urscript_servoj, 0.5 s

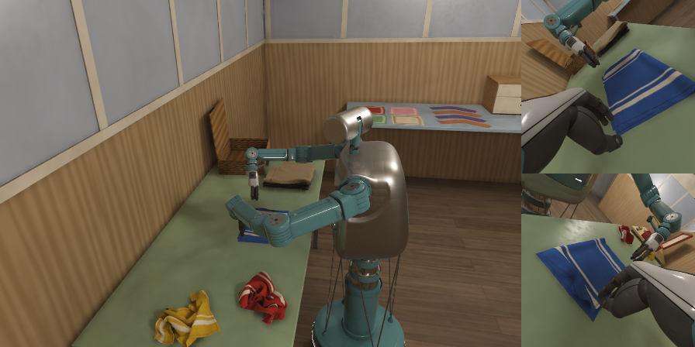R joints 75 32 -57 63 99 -89 -78, 562 -194 77, 1 1 -100, -22 98 0, 0, tips 15 46 121, 23 55 126, 3 48 124. L joints 85 36 -84 84 100 -54 -38, 552 105 68, 1 0 -100, -21 98 0, 30, tips 15 -24 124, 21 -69 125, 4 -70 125. Torso joints 253. Base. Camera 137 1499 1040, 20 -88 -43, -98 -21 -3
servoj([1.3107, 0.5531, -0.9873, 1.0922, 1.7223, -1.5486, -1.3581]) # right
rq_move(255) # right
set_thumb([0.015, 0.046, 0.121]) # right
set_index([0.023, 0.055, 0.126]) # right
set_middle([0.003, 0.048, 0.124]) # right
servoj([1.4904, 0.6313, -1.4725, 1.4598, 1.7518, -0.9468, -0.6673]) # left
rq_move(175) # left
set_thumb([0.015, -0.024, 0.124]) # left
set_index([0.021, -0.069, 0.125]) # left
set_middle([0.004, -0.070, 0.125]) # left
set_torso([0.253])
set_base([0.000, 0.000, 0.0000])

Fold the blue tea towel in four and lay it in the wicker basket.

servoj([1.3046, 0.5628, -0.9761, 1.1506, 1.6956, -1.4819, -1.2144]) # right
set_thumb([0.014, 0.044, 0.122]) # right
set_index([0.022, 0.054, 0.126]) # right
set_middle([0.003, 0.050, 0.125]) # right
servoj([1.5295, 0.7241, -1.5427, 1.7254, 1.3936, -0.8073, -0.0223]) # left
